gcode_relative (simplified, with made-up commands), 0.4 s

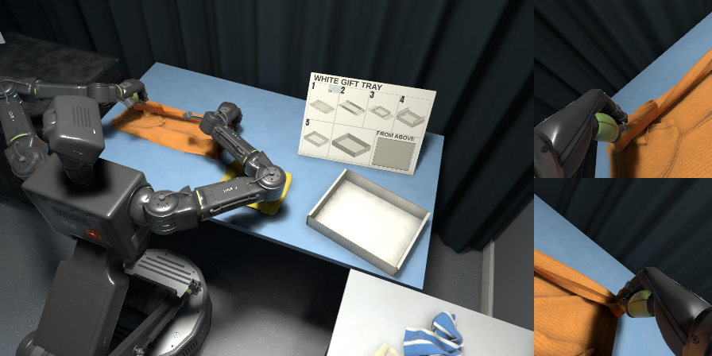R 569 -162 852, 37 1 -93, 93 5 37, 0, tips 14 46 123, 21 52 126, 1 51 125, -13 47 122, -28 49 109. L 515 168 886, 34 -4 -94, -93 12 -35, 0, tips 14 -39 125, 21 -51 126, 3 -48 125, -12 -47 122, -27 -49 109. Base. Camera -430 -689 1892, 59 22 -78, 36 -93 1

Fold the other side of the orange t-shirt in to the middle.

T1 G91 G1 X-2.1 Y-0.6 Z-7.3 A0.1 B-2.9 C0.4 S0.0
T2 G91 G1 X-10.5 Y-0.9 Z-21.9 A-0.3 B-1.7 C-1.6 S0.0
